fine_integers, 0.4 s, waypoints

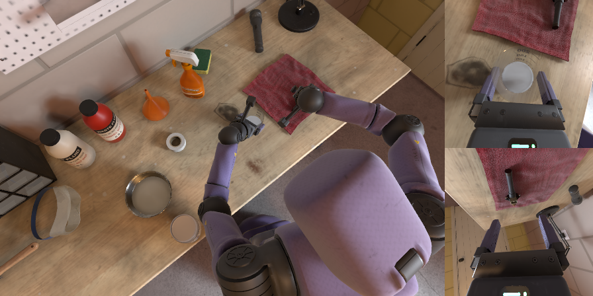R 461 -181 139, 49 -31 -82, 75 63 21, 68. L 460 -14 60, 45 -59 -67, -79 -61 0, 66. Camera 94 168 895, 34 -6 -94, -28 -96 -4
46068,-18096,13897,11414,22530,-732,6785,45953,-1375,6027,23144,-11457,10309,6581

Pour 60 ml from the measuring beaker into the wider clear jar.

46005,-18107,13865,11410,22462,-734,6785,45904,-1447,9137,23124,-11452,10335,6314
